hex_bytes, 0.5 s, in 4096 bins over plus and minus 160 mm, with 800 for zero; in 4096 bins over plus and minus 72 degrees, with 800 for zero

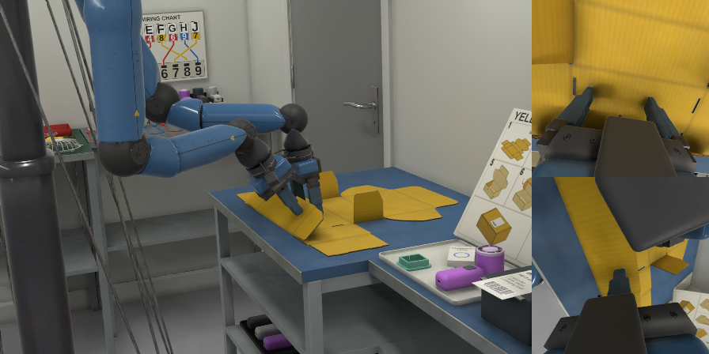R 42 487 1707, 52 83 20, 78 -56 29, 0. L 77 518 1833, 13 99 5, 36 0 -93, 94. Base. Camera 534, -1 23 97, 100 6 0

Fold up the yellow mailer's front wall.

8026FC67F7D88017F7FF27FF80180480A8047FE000800800800
